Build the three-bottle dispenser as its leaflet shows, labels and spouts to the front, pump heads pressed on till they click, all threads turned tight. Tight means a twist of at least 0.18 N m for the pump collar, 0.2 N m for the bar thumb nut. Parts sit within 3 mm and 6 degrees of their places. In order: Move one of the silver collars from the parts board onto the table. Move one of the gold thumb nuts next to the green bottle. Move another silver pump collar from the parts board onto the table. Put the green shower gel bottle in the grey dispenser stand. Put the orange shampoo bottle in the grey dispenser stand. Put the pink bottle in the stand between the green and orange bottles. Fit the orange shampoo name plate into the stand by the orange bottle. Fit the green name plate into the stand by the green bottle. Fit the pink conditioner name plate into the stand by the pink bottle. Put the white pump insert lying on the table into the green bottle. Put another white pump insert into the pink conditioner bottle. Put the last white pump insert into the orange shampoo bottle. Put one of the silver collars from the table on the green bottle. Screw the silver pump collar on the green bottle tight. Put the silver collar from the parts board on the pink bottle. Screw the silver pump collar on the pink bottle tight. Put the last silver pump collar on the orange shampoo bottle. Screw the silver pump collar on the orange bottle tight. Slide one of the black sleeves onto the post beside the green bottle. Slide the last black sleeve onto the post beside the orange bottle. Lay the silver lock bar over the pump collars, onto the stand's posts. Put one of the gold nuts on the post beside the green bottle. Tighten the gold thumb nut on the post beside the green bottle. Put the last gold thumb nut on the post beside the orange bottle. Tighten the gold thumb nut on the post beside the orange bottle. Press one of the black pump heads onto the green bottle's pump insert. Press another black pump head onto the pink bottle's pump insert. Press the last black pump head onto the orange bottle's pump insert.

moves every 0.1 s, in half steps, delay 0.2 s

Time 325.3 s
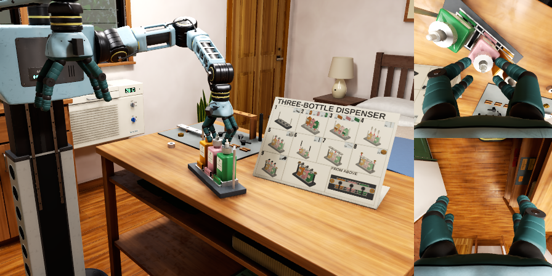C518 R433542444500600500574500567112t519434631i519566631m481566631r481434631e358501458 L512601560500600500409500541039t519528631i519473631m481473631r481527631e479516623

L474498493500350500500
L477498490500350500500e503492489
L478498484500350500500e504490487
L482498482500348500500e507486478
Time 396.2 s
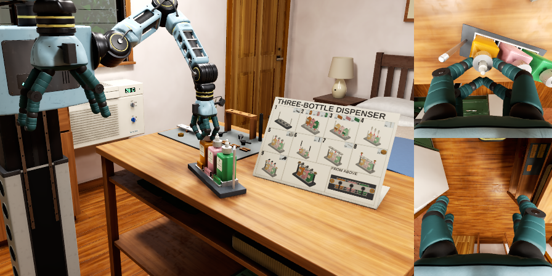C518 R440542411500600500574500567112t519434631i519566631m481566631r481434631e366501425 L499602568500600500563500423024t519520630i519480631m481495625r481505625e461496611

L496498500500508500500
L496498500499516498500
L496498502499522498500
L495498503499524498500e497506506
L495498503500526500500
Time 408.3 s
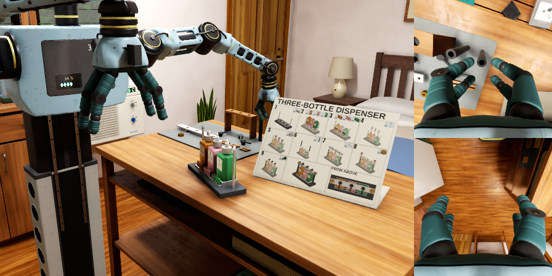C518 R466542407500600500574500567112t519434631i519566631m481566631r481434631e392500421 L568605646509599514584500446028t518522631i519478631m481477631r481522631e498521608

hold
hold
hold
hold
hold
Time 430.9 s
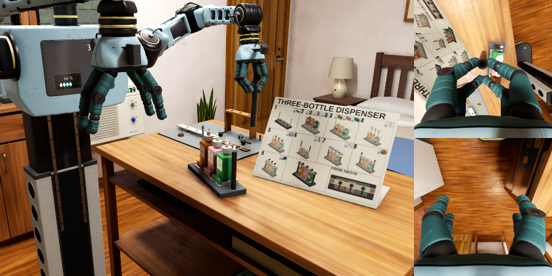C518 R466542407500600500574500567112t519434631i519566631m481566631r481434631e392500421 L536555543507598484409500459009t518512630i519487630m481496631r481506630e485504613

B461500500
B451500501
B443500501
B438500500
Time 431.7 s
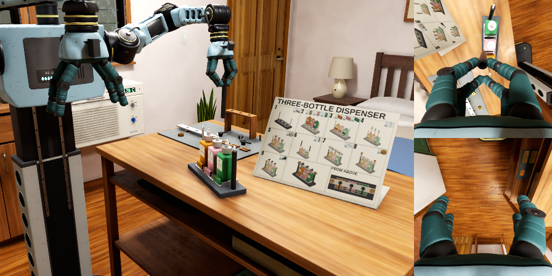C518 R442542434500600500574500567112t519434631i519566631m481566631r481434631e367500448 L512555570507598484409500459009t518512630i519487630m481496631r481506630e461504640

B463500501
B476500501
B489500500
hold
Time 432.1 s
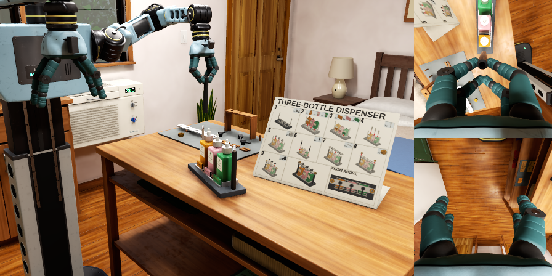C518 R428542450500600500574500567112t519434631i519566631m481566631r481434631e354501463 L497555586508598484409500459009t518512630i519487630m481496631r481506630e448504655

hold
hold
hold
hold
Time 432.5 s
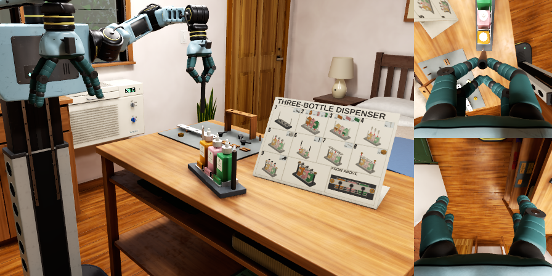C518 R427543451500600500574500567112t519434631i519566631m481566631r481434631e352500465 L496555587507598484409500459009t518512630i519487630m481496631r481506630e446504657

hold
hold
hold
hold
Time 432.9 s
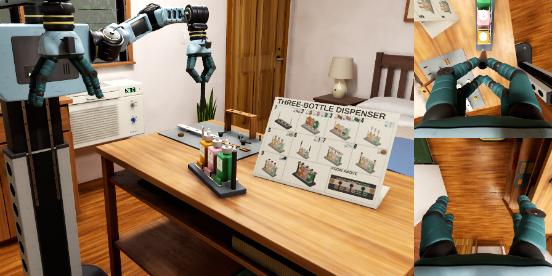C518 R426542452500600500574500567112t519434631i519566631m481566631r481434631e352500465 L496555588508598484409500459009t518512630i519487630m481496631r481506630e445504657

hold
hold
L493536504
L490570503
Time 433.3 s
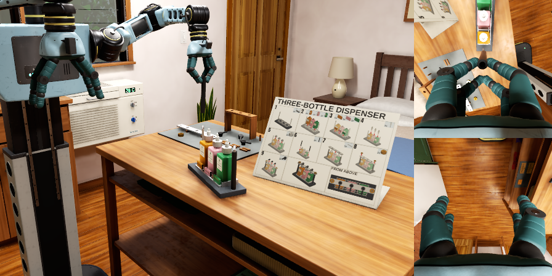C518 R427543451500600500574500567112t519434631i519566631m481566631r481434631e352500465 L496555587507598484409500459009t518512630i519487630m481496631r481506630e445504657

L492570502
hold
hold
hold
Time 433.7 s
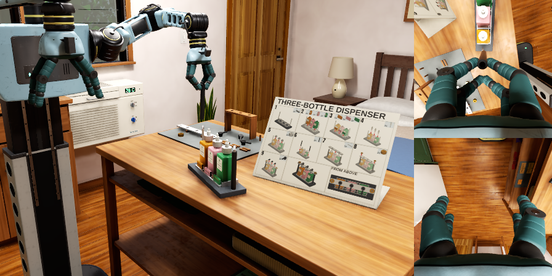C518 R426542451500600500574500567112t519434631i519566631m481566631r481434631e352500465 L496563588507598484409500459009t518512630i519487630m481496631r481506630e445504657

hold
hold
hold
hold
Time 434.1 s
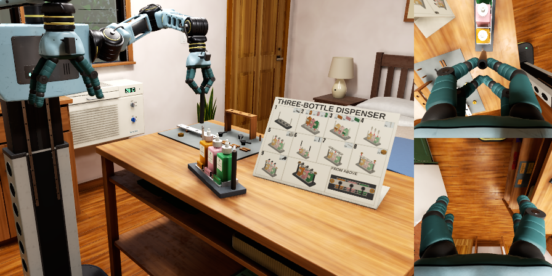C518 R426542451500600500574500567112t519434631i519566631m481566631r481434631e352500465 L495565588507598484409500459009t518512630i519487630m481496631r481506630e445504658

L498500501
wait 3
L497500499501500497500
L499500498502500495500
L499502498
L497504499
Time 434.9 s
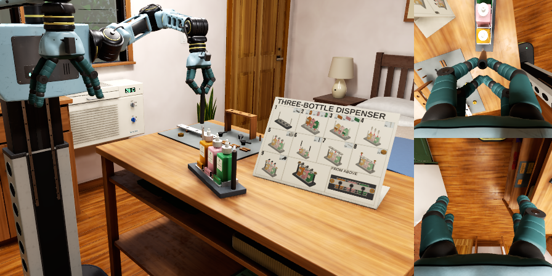C518 R427542451500600500574500567112t519434631i519566631m481566631r481434631e352500465 L496565588508598484409501459009t518512630i519487630m481496631r481506630e445504657

L497504499501500497500
L496506500
L496506500
L496508500
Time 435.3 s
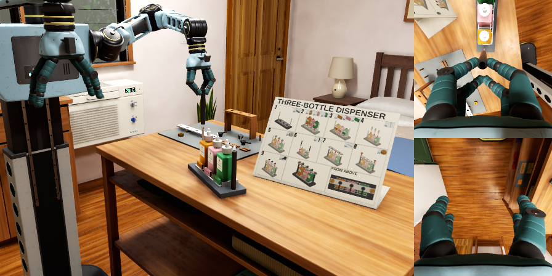C518 R427542451500600500574500567112t519434631i519566631m481566631r481434631e352500465 L496566588510598485409503458009t518512630i519487630m481496631r481506630e445504657

L497508499
L497506499
L498506501
L496506502
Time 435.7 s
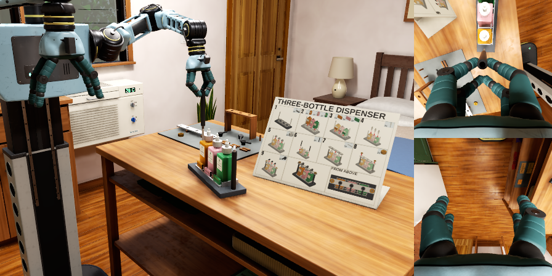C518 R427542451500600500574500567112t519434631i519566631m481566631r481434631e352500465 L496568587510598485409503459009t518512630i519487630m481496631r481506630e445504657

L496508502
L496506500
L496506500
L497506499
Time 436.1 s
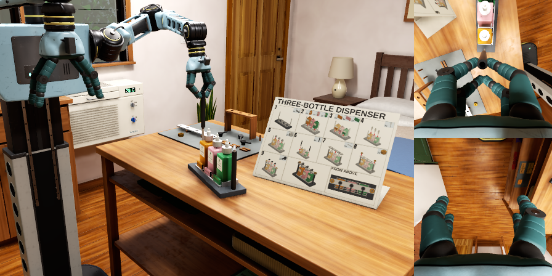C518 R427542451500600500574500567112t519434631i519566631m481566631r481434631e352500465 L496569588510598485409503459009t518512630i519487630m481496631r481506630e445504657

hold
hold
hold
hold
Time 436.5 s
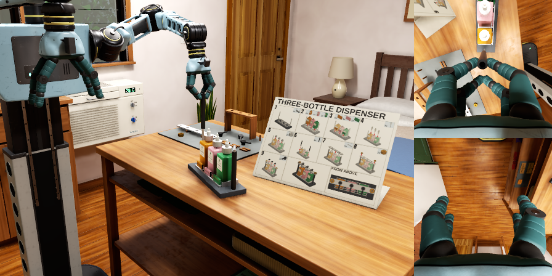C518 R427542451500600500574500567112t519434631i519566631m481566631r481434631e352500465 L496570587510598485409503459009t518512630i519487630m481496631r481506630e445504657

L496516500
L496536500
L496558502
L496572502
L496578502
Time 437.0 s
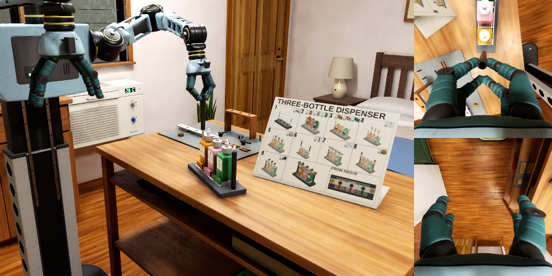C518 R426542451500600500574500567112t519434631i519566631m481566631r481434631e352500465 L496572587510598485409503459009t518511630i519487631m481496631r481506630e446504657

L496580502
L496578500
L496578500
L496572500
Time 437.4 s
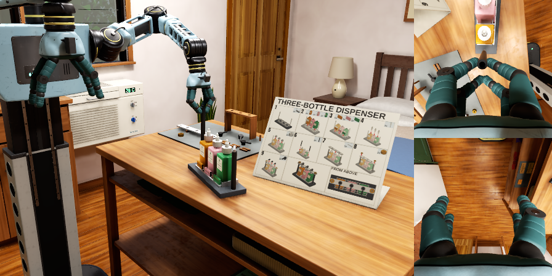C518 R427542451500600500574500567112t519434631i519566631m481566631r481434631e352500465 L496584588510598485409503459009t518511630i519487631m481496631r481506630e449505656

L496566500
L496556500
L496546500
L496536502
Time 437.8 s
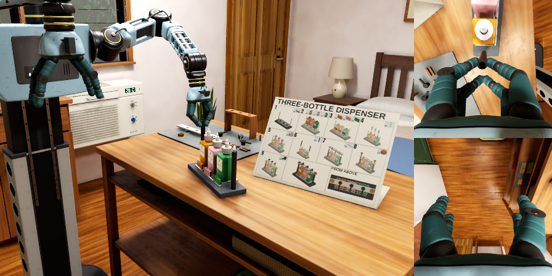C518 R427542451500600500574500567112t519434631i519566631m481566631r481434631e352500465 L496597588510598485409503459009t518511630i519487631m481496631r481506630e453508654

L498524501
L498514501
hold
hold
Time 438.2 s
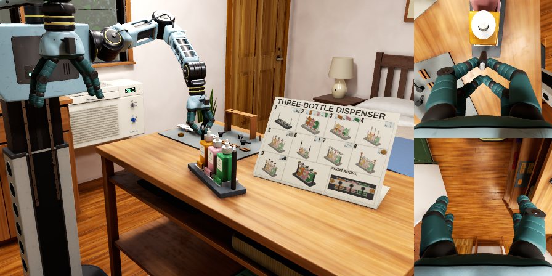C518 R427542451500600500574500567112t519434631i519566631m481566631r481434631e352500465 L496603588510598485409503459009t518512630i519487631m481496631r481506630e455511652

Lt500484493i500527485
hold
hold
L498498501500500500500
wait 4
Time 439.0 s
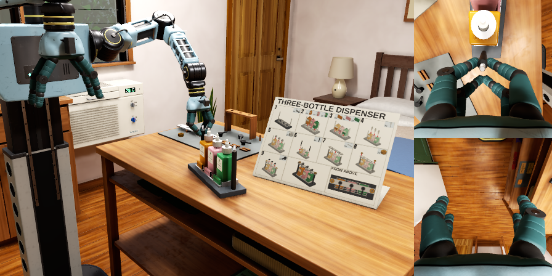C518 R426542451500600500574500567112t519434631i519566631m481566631r481434631e352500465 L496604588510598485409503459009t518512630i519487630m481496631r481506630e455511652

hold
Lm500526482r500476484
Lm500525482r500477484
Lt500489496i500520491m500518489r500484490
Lt500497499i500506498m500503498r500497498
Lt500501500i500499500m500495501r500504500
Lt500503500i500497500m500493501r500506500
Lt500505500i500495500m500490500r500509500
Lt500510500i500490500m500484500r500513501
Li500494500m500487500r500511501
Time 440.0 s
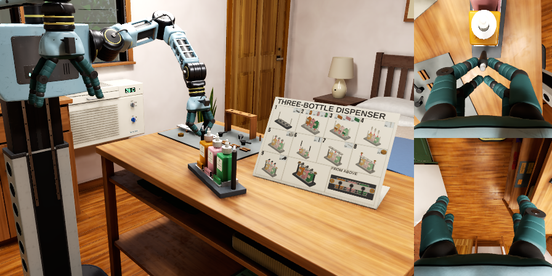C518 R426542451500600500574500567112t519434631i519566631m481566631r481434631e352500465 L496604588510598485409503459013t518514630i519485631m481492631r481509630e455511652

Lt500503501i500497500m500492500
L496494500r500503500
L494480501i500501500
L493462504
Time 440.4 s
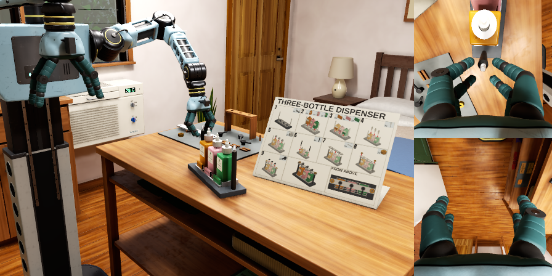C518 R427542451500600500574500567112t519434631i519566631m481566631r481434631e352500465 L496604588510598485409503458029t518523631i519478631m481478631r481521631e455511652

L494446510501500502500
L494442523501498502500m500501500r500499500
L492462558505494504500
L489490596505488506500
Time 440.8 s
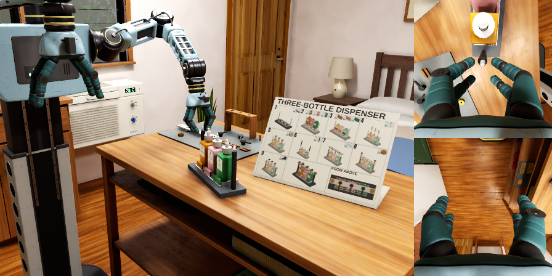C518 R427542451500600500574500567112t519434631i519566631m481566631r481434631e352500465 L496600588510598485409503458026t518521631i519479631m481478631r481522631e453508653

L489514632506486508500
L490526654505484506500
L488532664507486505500
L486536669507486505500e451486519
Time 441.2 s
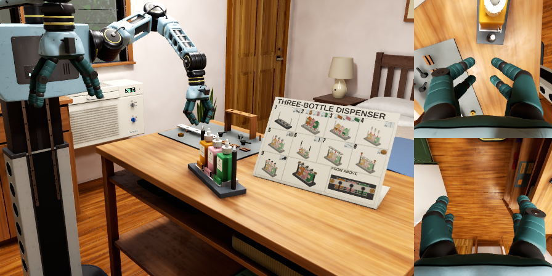C518 R426542451500600500574500567112t519434631i519566631m481566631r481434631e352500465 L495596601508599487411501454026t518521631i519479631m481479631r481521631e446502656

L486538669507486505500e458498519
L486540669507486505500
L486540669507486505500
L486542669507488505500
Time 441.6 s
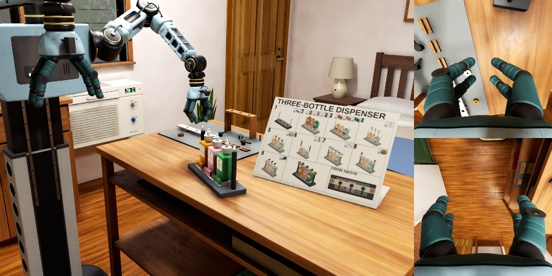C518 R426542451500600500574500567112t519434631i519566631m481566631r481434631e352500465 L493602627506599491415500448026t518521631i519479631m481479631r481521631e437498659

L486542669509488504500
L487544667509486504500
L486548665509484504500
L488550655510484506500
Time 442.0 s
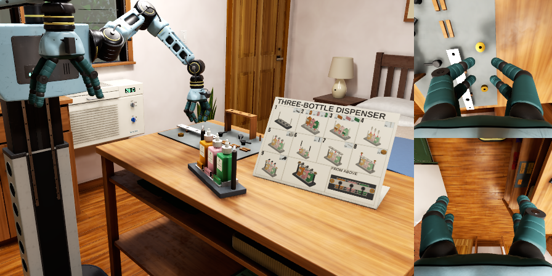C518 R427542451500600500574500567112t519434631i519566631m481566631r481434631e352500465 L492609654503600494419499442026t518521631i519479631m481479631r481521631e434502662

L490544620509486504500
L494532580508490503500
L497518542
L498508517
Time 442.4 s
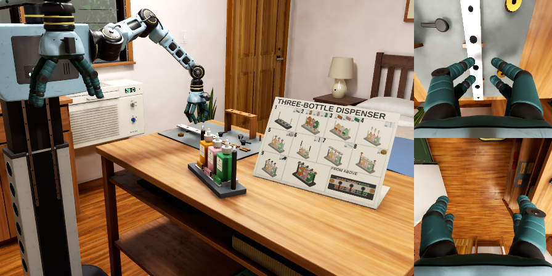C518 R426542451500600500574500567112t519434631i519566631m481566631r481434631e352500465 L490617679500600498424499435026t518521631i519479631m481479631r481521631e435510664

hold
hold
hold
L498502501t500501500i500499500m500499500r500501500
